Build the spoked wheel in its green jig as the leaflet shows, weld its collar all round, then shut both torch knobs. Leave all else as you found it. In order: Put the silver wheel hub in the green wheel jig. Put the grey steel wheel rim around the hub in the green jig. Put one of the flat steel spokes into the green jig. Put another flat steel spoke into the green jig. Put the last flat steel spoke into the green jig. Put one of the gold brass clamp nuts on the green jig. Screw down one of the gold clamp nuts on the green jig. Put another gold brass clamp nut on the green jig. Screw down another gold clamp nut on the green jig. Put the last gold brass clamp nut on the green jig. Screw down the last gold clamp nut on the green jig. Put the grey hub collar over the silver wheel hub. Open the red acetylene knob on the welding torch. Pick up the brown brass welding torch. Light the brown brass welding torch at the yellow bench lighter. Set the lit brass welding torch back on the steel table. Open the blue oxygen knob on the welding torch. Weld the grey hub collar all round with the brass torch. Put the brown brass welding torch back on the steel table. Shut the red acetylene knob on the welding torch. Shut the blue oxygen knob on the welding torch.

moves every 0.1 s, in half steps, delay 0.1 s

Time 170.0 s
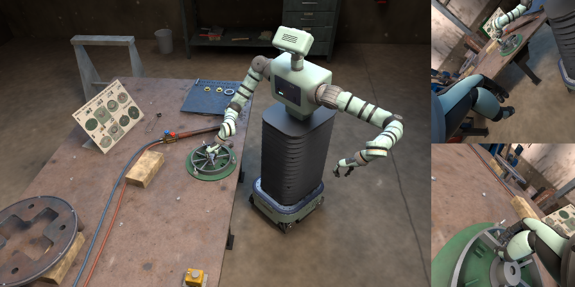C543 R476826568499599489402497480003t513531604i518547605m504547604e509800651 L625785495500600500598500479019t513476604i518444606m503445605e691756543

Rt502515495i498490496m499494497
Rt502516494
Rm500494497
R502500504498506499500t502515494
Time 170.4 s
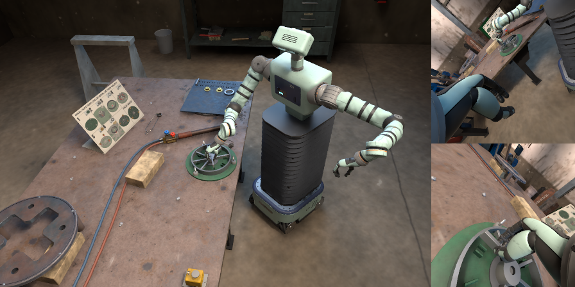C543 R476826568499599489402497480003t513531604i517547605m503547604e509800651 L625785495500600500598500479019t513476604i518444606m503445605e691756543

R503506502497512498500t502514495m501495498
R502512501497508498500
R499514504t501513495
R499510509i501490496
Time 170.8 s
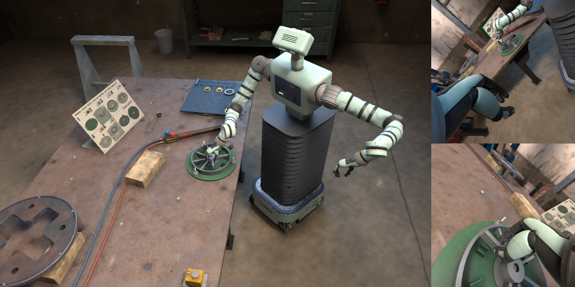C543 R476829568500599487401498485003t513531604i516547605m504547604e511801650 L625785495500600500598500479019t513476604i518444606m503445605e691756543

R498504511502500501500t501513496i501491497m500496498
R499502504511500502500t501512496e488486489
R501506498521500505500i499492497e484474474
R501508498521500505500t500511496
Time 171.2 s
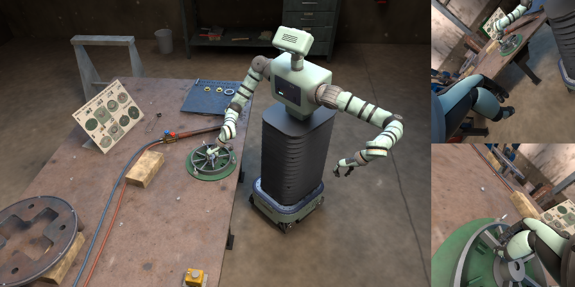C543 R476831569498600496401497485003t514531604i518547605m504547604e509799649 L625785495500600500598500479019t513476604i518444606m503445605e691756543

R501508498515500503500t500510496i499493497m500497498
R502512501
R502516501t500509497i499494498
R502516501500500500500t500511496i499493497
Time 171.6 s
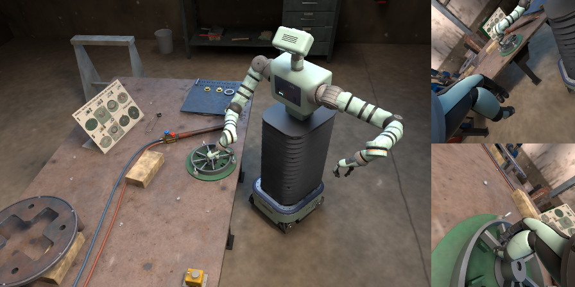C543 R476834569497600503401497485004t513531604i518547605m504547604e510798646 L625785495500600500598500479019t513476604i518444606m503445605e691756543

R502514501t501514495i499491496m500495497
R499506502m500495498
R501502503t501515495
Rt502517494i500490497m500495498
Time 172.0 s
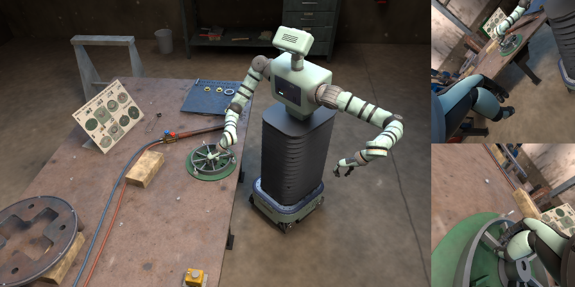C543 R476836568496600503401497485003t513531604i517546605m504547604e510798646 L625785495500600500598500479019t513476604i518444606m503445605e691756543

Ri500490496m500494497
Rt501512496i500493497m500496498
Rt500504499i499498499m500499500
Rt500499500i499501500m500501500
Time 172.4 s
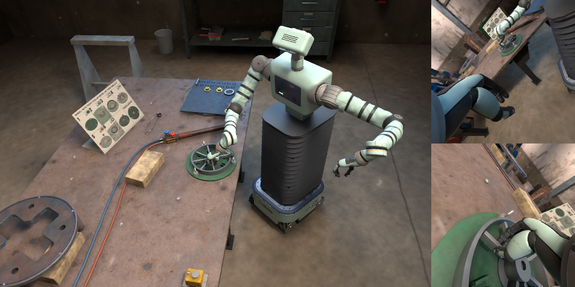C543 R476836569496600503401497485004t513530604i518546605m503547604e510798646 L625785495500600500598500479019t513476604i518444606m503445605e691756543

Rt500499500i499502500m500502500
R501498503t500499500i500503500m500502500
R501474503t500499499i500504500m500503500
R499444509t500495499i500508500m500505500e494492498
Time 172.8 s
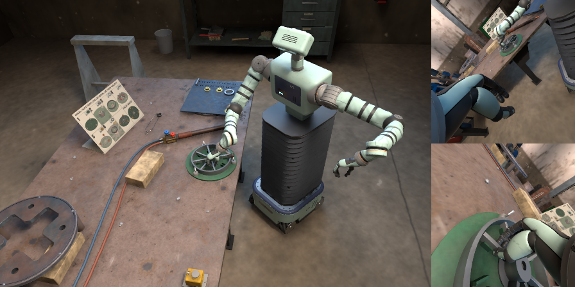C543 R476834568497600503401497485008t513528605i517548605m503549604e510798646 L625785495500600500598500479019t513476604i518444606m503445605e691756543

R493424529t500495500i500507501m500505501e489496512
R484422552500502500500m500504501e490508525
R475446580500504500500m500503501e491520545
R468472597500506500500e492524565
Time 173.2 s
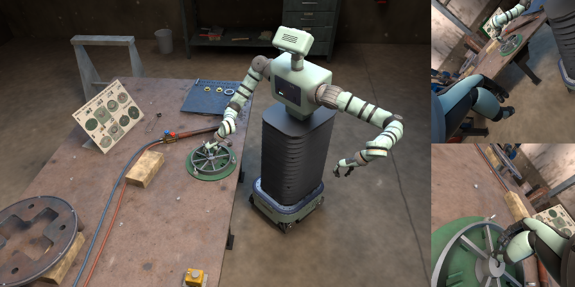C543 R473820579497600502401497486019t513523604i517555605m503554605e508800652 L625785495500600500598500479019t513476604i518444606m503445605e691756543

R464488603500506500500m500501500e494522573
R463496608501506498500e495520579
R466498607501506498500e494516580
R466498607502506501500e494510583
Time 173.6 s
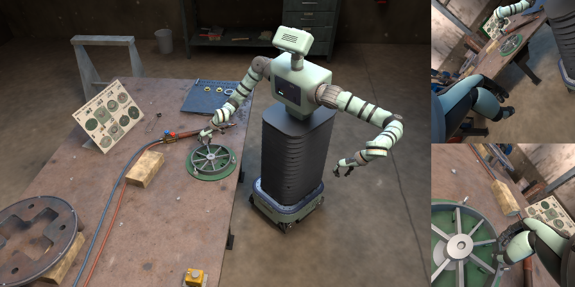C543 R465818602497600501401497490020t513523605i517555605m503555605e507805670 L625785495500600500598500479019t513476604i518444606m503445605e691756543

R466500607502506501500e496506584
R466500607501506498500e498498585
R466498607501506498500e501494588
R469498607500506500500e504488587
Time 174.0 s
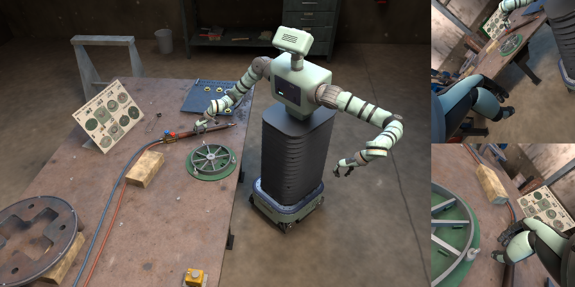C543 R457818625497600502400498494020t513523605i517555605m503555605e506805690 L625785495500600500598500479019t513476604i518444606m503445605e691756543

R473498607500506500500e510486589
R476498607500506500500e515482588
R480498607500506500500e521476587
R482498609500506500500
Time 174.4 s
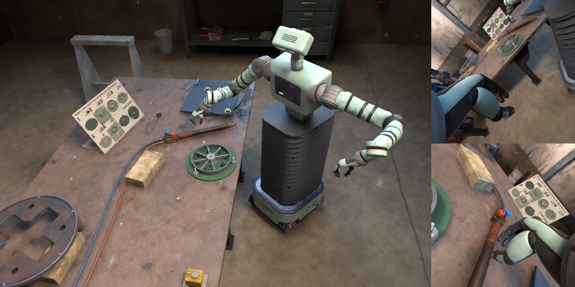C543 R452818649497600501400497498020t513523605i517555605m503555605e510801711 L625785495500600500598500479019t513476604i518444606m503445605e691756543

R483498610501506498500
R483498610501506498500
R485498608500506500500
R486498609500506500500
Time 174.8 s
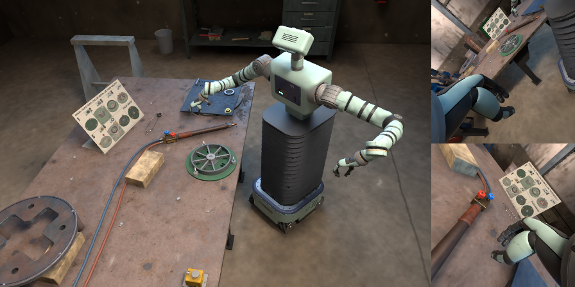C543 R448818673498600501400498503020t513523605i517555605m503555605e518794728 L625785495500600500598500479019t513476604i518444606m503445605e691755543

R486500609500506500500
R485500608500506500500
R485498608502506501500
R486498609502506501500
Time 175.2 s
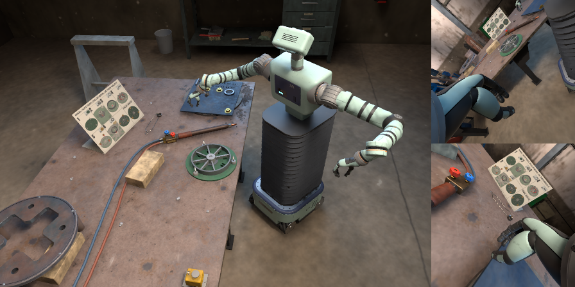C543 R445818697499600501400499507020t513523605i517555605m503555605e528789739 L625785495500600500598500479019t513476604i518444606m503445605e691755543

R486498609500506500500
R487498607500506500500
R492498608500506500500
R493498609500506500500
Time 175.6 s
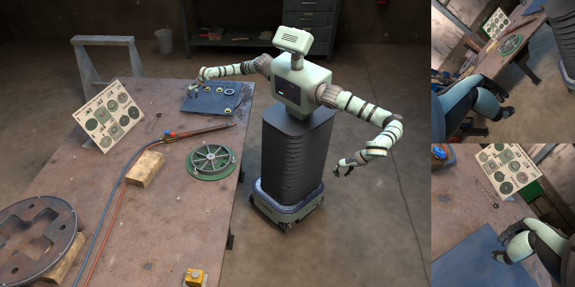C543 R442819724499600500401499512020t513523605i517555605m503555605e535784745 L625785495500600500598500479019t513476604i518444606m503445605e691755543

R498498610502506501500
R501498609502506501500e518490512
R503498609500506500500e513492509
R506498608500506500500e509490508
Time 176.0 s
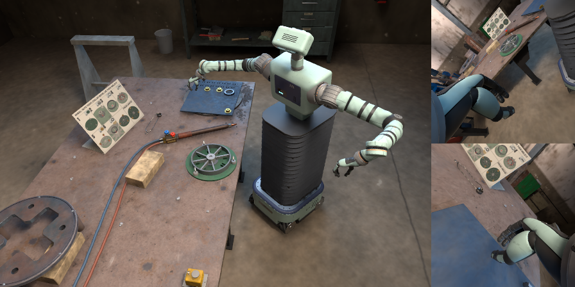C543 R442819746499600499401499515020t513523605i517555605m503555605e539781748 L625785495500600500598500479019t513476604i518444606m503445605e691756543

R506496608503506499500
R506496608503506499500
R506498605500506500500
R506500601500506500500
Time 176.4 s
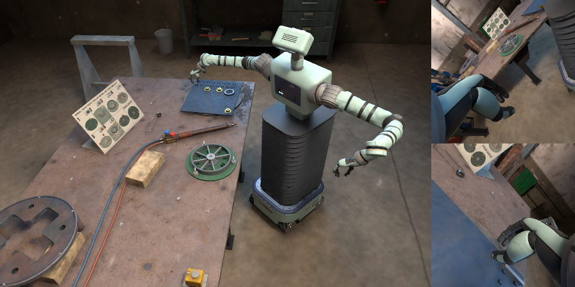C543 R444818770500600499402500519020t513523605i517555605m503555605e537778750 L625785495500600500598500479019t513476604i518444606m503445605e691756543

R504498587
R504498573503504499500
R504500558
R502500543
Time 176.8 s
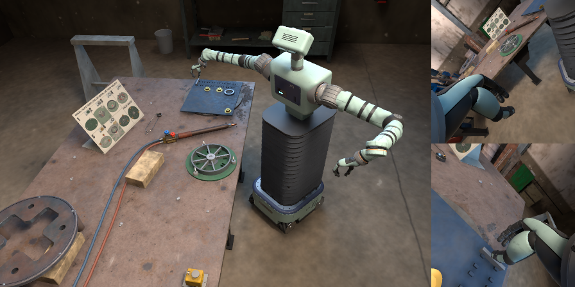C543 R445819788500600499402500522020t513523605i517555605m503555605e531774749 L625785496500600500598500479019t513476604i518444606m503445605e691756543

R500502532
R500502524500502500500
R501502513
hold
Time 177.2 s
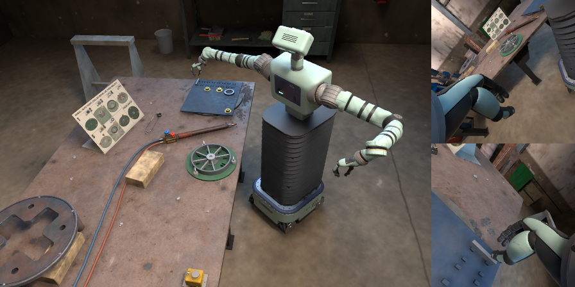C543 R445820793500600499403500523020t513523605i517555605m503555605e527773748 L624785496500600500598500479019t513476604i518444606m503445605e691756543

hold
hold
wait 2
R502498497
hold
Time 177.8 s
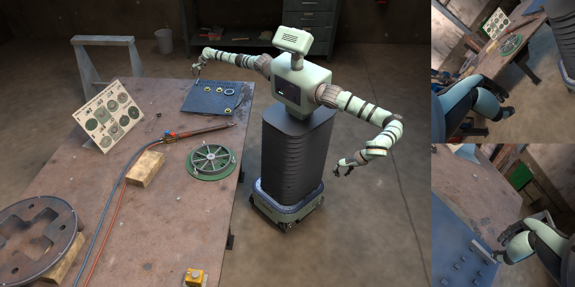C543 R445820792500600499403500523020t513523605i517555605m503555605e528773748 L624785496500600500598499479019t513476604i518444606m503445605e691756543

hold
hold
R500520500503500499500
R500542500
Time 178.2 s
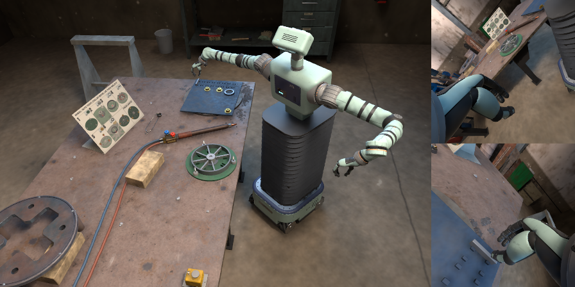C543 R445821792500600500403500523020t513523605i517555605m503555605e527774747 L625785496500600500598500479019t513476604i518444606m503445605e691756543

R501546498
R501542498t500503500i500497500m500497500
R500534500500498500500t500506500i500494500m500495500
R500526500m500495500
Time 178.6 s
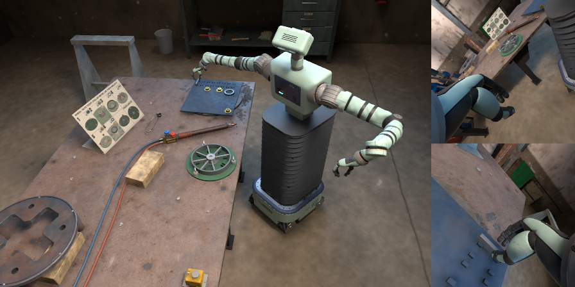C543 R445831792500600500403500522017t513524605i517554606m503554605e524777744 L624785496500600500598499479019t513476604i518444606m503445605e691756543

Rt500505500i500494500m500495500
Rt500502500i500498500m500499500
Rt501508498i500494498m500497499
R502498501t502515494i500489495m500495497
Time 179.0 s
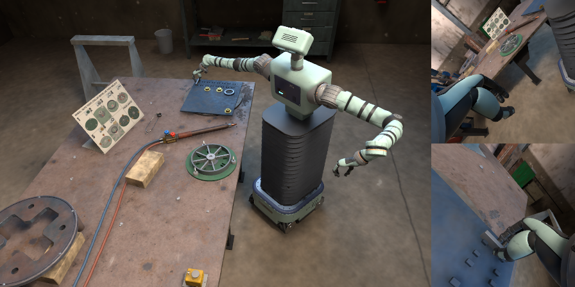C543 R445834792500600500402500522007t513529605i517549606m503549605e523778744 L624785495500600500598499479019t513476604i518444606m503445605e691756543

Rt502517493i499488495m500494497
hold
Rt501517493i499487495m501495498
R503494499t502518493m501494498
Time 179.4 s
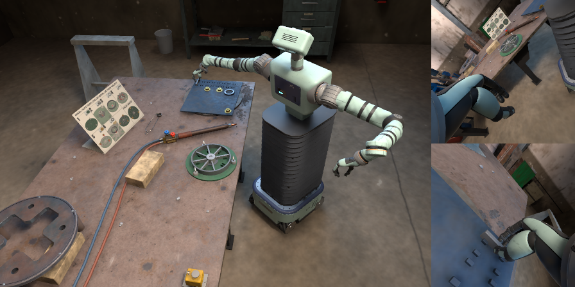C543 R445834792500600500402500522003t513532604i517547605m503548604e523778744 L624785496500600500598499479019t513476604i518444606m503445605e691756543

R503480499
R500466500t502517493
R500458500t501515494i498489495m500495498
R503456499t501513495i498490496
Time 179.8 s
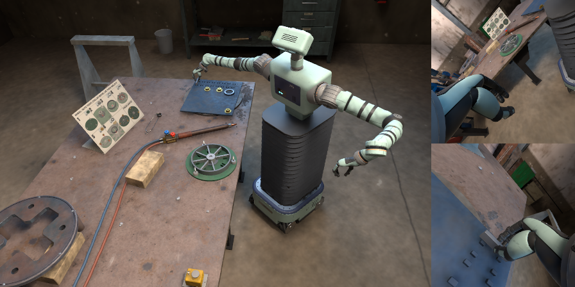C543 R445830792500600500402500522003t513532604i519547605m504548605e526776746 L624784496500600500598499479019t513476604i518444606m503445605e691756543

R501460498t501511495i498491496m500496498
R501470498t501510496
R502482501i500492497
Rt501512496i500491497
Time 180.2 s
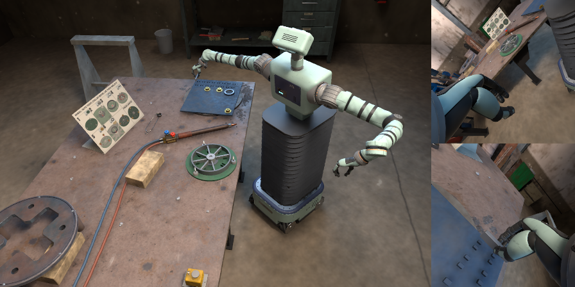C543 R445822792500600500402500522003t513531604i517547605m504548605e527774747 L625785496500600500598499479019t513476604i518444606m503445605e691756543

Rt501515494i500490496m500496498
hold
R501494496t501515495
R499484477500498500500
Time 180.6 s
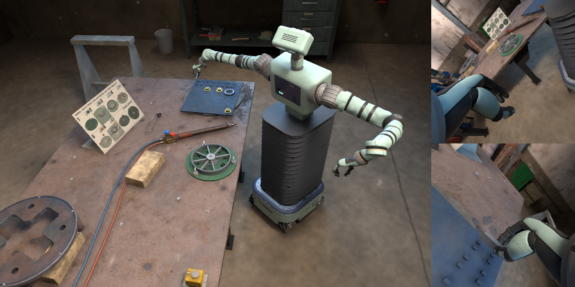C543 R445822792500600500402500522003t513531604i518547605m503548605e528774747 L624785496500600500598499479019t513476604i518444606m503445605e691756543

R499474456500494500500
R497478430498490499500
R495486407498486499500t502513495i499491496
R493492396498482499500t502511496i499492497
